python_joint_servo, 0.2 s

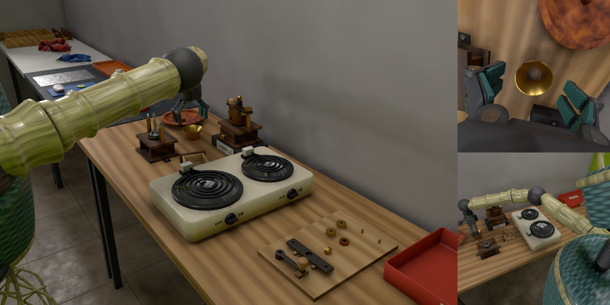R joints 98 -5 70 56 109 77 -26, 861 243 82, 0 1 -100, 99 -10 0, 103. Torso joints 631. Base. Camera 22 -1004 667, 57 69 -44, 77 -64 -1
arm.servo_j([1.718, -0.089, 1.224, 0.983, 1.905, 1.352, -0.458])
arm.gripper.move(0.103)
torso.move(0.631)
base.move(0.000, 0.000, 0.000)

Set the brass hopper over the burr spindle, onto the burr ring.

arm.servo_j([1.715, -0.088, 1.219, 0.989, 1.897, 1.341, -0.453])
